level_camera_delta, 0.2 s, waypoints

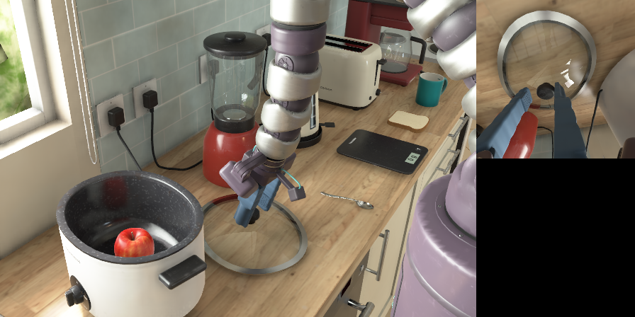R 17 706 922, -25 94 21, -64 0 -77, 58. Camera 761, 0 52 86, 100 -1 0

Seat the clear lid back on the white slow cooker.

R500500500500500501500
